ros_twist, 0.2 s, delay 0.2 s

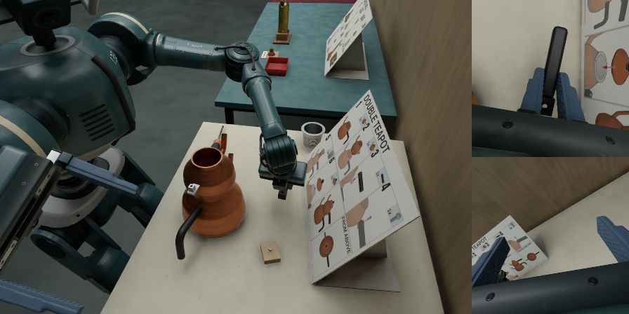R 356 -370 440, 91 4 -40, -10 -94 -34, 110. L 503 97 74, 5 43 -90, 99 -10 1, 17. Base. Camera 543 -512 706, -21 72 -66, 97 23 -5

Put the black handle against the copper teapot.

right_twist: {linear: {x: 0.000, y: 0.000, z: 0.000}, angular: {x: 0.00, y: 0.00, z: 0.00}}
right_gripper: {position: 0.110}
left_twist: {linear: {x: -0.012, y: -0.026, z: 0.064}, angular: {x: -0.02, y: -0.02, z: -0.86}}
left_gripper: {position: 0.000}
cmd_vel: {linear: {x: 0.000, y: 0.000}, angular: {z: 0.00}}
